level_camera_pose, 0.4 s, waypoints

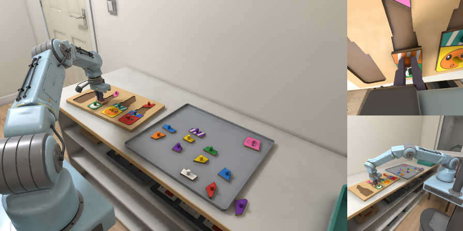R -356 594 1037, 8 100 -3, 85 -8 -51, 11. Base. Camera 637, 2 55 83, 100 -4 0
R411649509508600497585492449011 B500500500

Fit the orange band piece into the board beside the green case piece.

R411650509501600501586499449000
